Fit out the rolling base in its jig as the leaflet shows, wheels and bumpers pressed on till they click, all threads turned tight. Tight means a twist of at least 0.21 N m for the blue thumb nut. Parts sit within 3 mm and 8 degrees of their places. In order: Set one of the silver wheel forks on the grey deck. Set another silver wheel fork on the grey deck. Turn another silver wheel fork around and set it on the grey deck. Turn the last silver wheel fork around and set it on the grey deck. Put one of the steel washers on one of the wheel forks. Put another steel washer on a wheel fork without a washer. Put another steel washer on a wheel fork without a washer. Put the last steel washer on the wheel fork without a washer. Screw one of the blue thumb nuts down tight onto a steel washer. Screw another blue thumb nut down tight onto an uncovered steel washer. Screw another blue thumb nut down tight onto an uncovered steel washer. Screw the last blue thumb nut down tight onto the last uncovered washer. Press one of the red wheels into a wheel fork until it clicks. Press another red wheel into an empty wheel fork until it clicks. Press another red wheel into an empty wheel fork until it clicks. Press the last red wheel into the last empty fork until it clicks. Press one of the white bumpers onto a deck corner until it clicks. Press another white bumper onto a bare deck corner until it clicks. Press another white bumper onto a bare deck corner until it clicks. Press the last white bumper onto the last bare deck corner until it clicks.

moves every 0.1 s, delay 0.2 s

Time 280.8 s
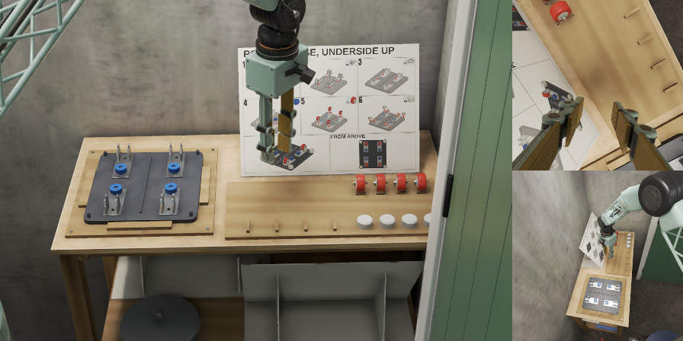C536 R503757634499600500441499420050e441589576

R557501490500478498500
R555501490500478498500
R552502491501480498500
R546504492501482498500
R538508494500484498500
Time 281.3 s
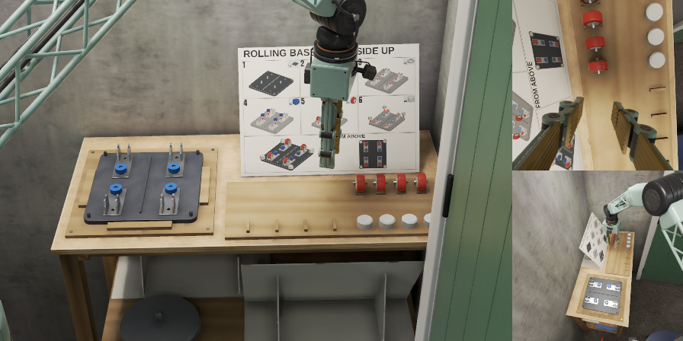C536 R532757629498600500477499403050e457602571

R529512496500487498500
R516515497500493498500
R506516499501497498500
R500511501
R500504501500500498500
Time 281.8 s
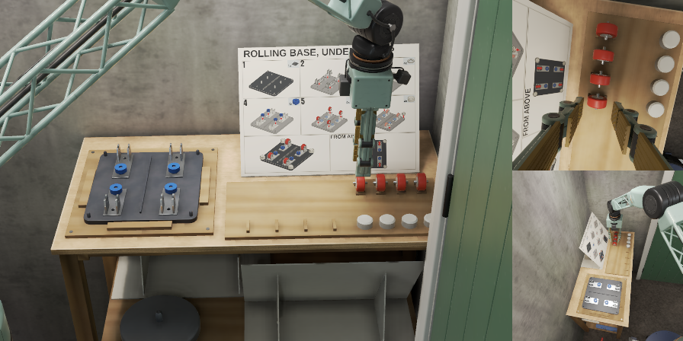C536 R548762626498600500499500400050e467614570

hold
hold
R500507500
R499515500
R500520500
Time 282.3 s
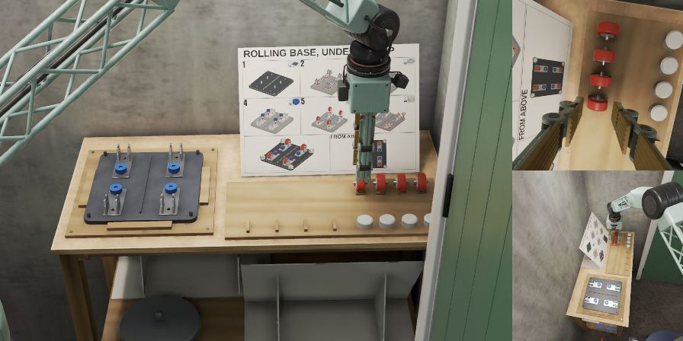C536 R548764627500600500500500400050e467614570

R500519500
R500515500
R500511500
R500505500
hold
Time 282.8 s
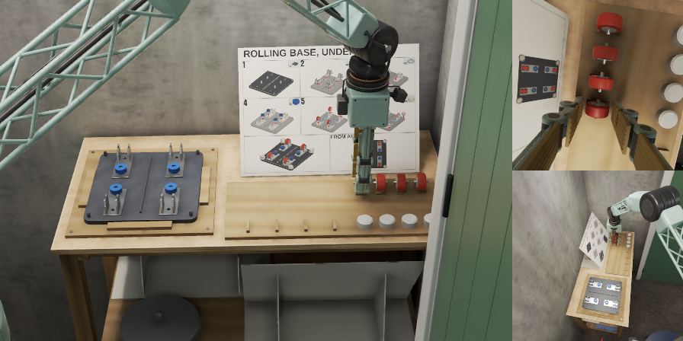C536 R548773627500600500500500400050e469619572

hold
R500500500500501500479
hold
R500500500500500500500
hold
hold
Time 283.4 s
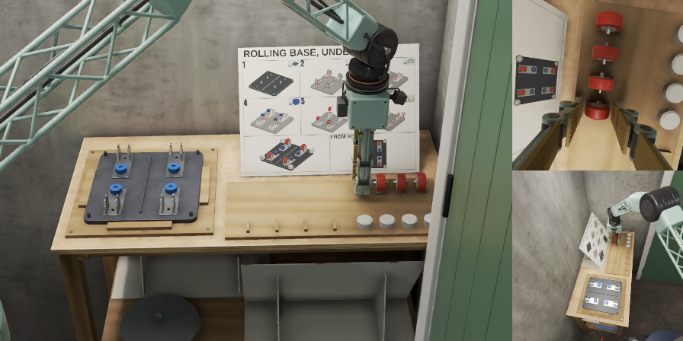C536 R548774627500600500499500400048e470620572

hold
hold
hold
R499489500
R499475500
R497459500
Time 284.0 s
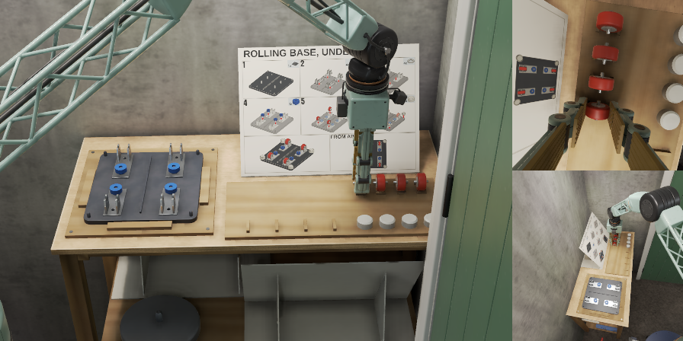C536 R548774627500600500499500400037e470620572

R492454499
R478460497
R463471496
R451487494
R445495493
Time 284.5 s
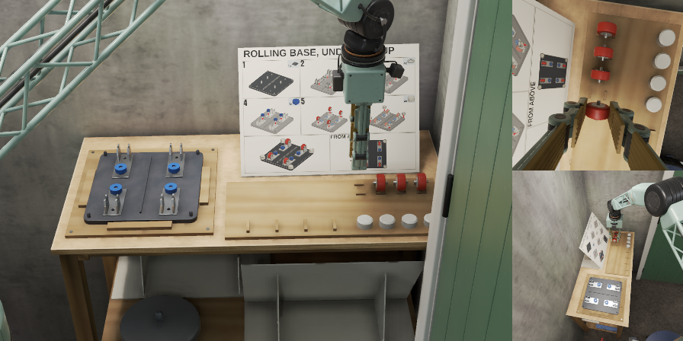C536 R543755626501600501499501400037e463606568

R443499493
R443500494
R443500493
R443500493
R443500493
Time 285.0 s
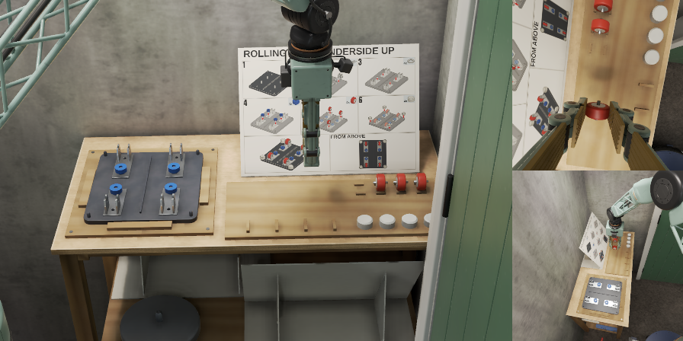C536 R516752622502600501499501400037e447587567

R444500493
R443500493
R443500493
R443501494
R444500494
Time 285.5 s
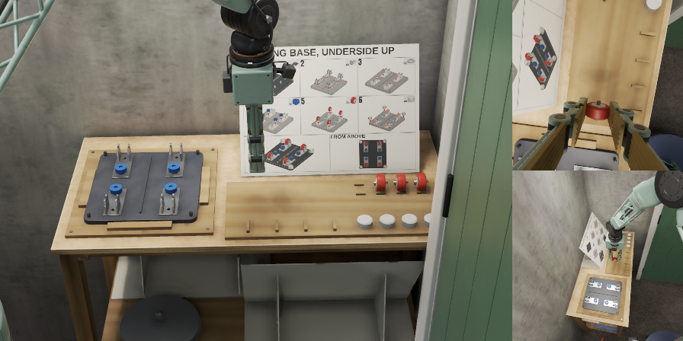C536 R489752619502600501499501400037e432575567

R443500493
R443500493
R443500493
R443500494
R443500493
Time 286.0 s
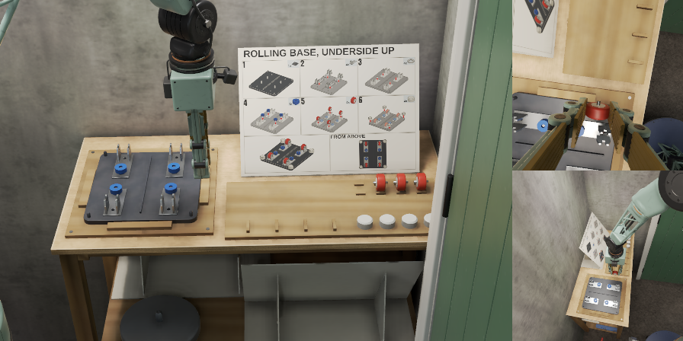C536 R456752614502600501499501400037e416566567

R445500494
R450501494
R455503495
R463507496
R472512497
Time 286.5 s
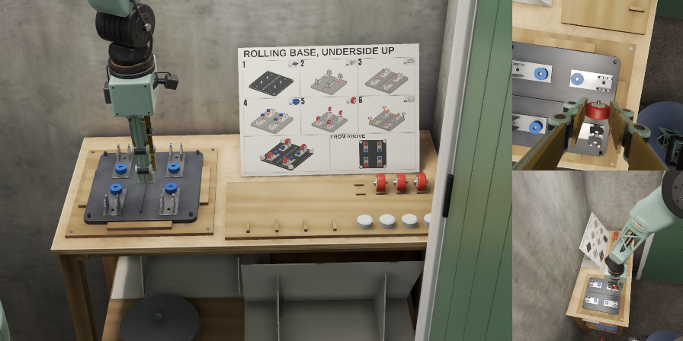C536 R430752611502600500499500400037e401560569

R485516499
R495515500
R500509500
hold
hold
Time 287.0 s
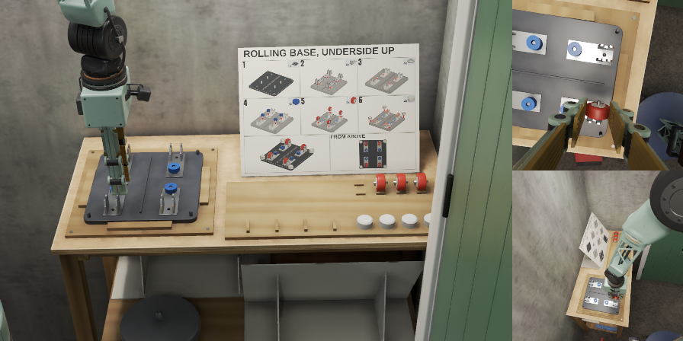C536 R415758609500600500499500400037e397562574

R488503501
R478506502500502500500
R481508502
R493508500
R500509500
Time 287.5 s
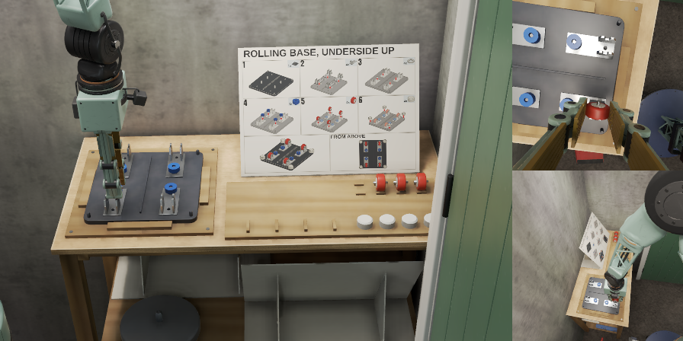C536 R411760609500600500498500400037e395563577

R501511500
R500511500
R500510500
R500508500
R500507501
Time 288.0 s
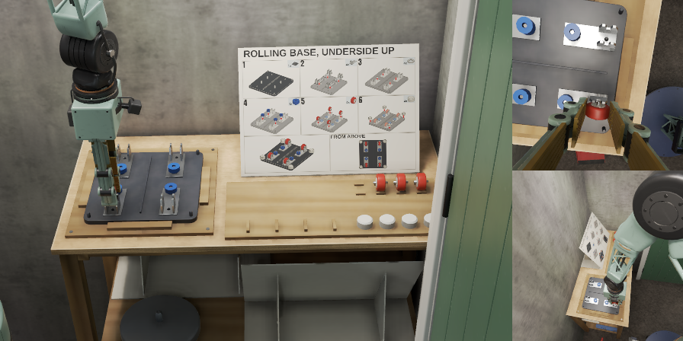C536 R409765609500600500497500400037e396567581

R500506500
R500506500
R500506500
R500506500
hold
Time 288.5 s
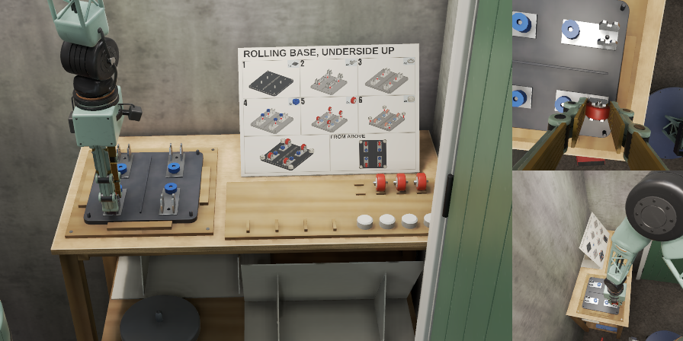C536 R409769609500600500497500400037e397569584

hold
hold
R500503500
R500501500
R500500500
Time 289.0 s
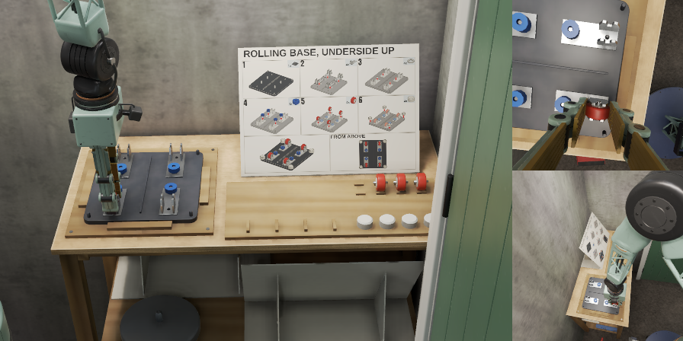C536 R409769609500600500497500400037e397569584

R500499501
hold
hold
hold
R500499500500500500512
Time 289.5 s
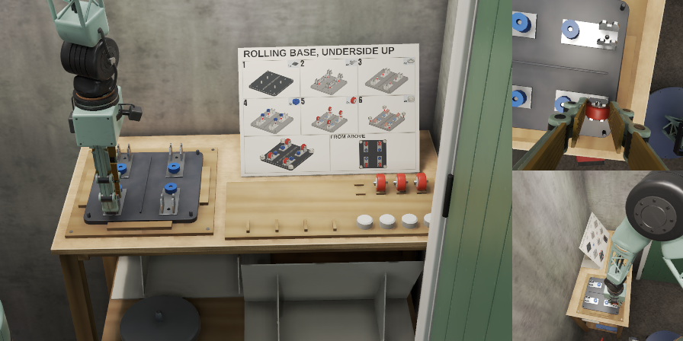C536 R409769609500600500497500400037e397569584

hold
hold
hold
hold
R500500500
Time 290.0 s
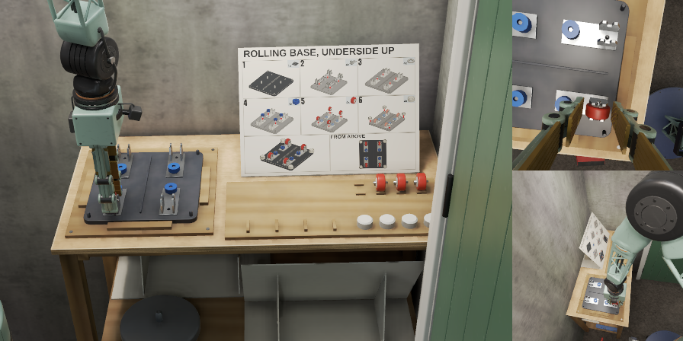C536 R409768609500600500497500400050e397569584

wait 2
R500486500
R504472501
R520470502
R539480504500500500500
R552491505
R555496505
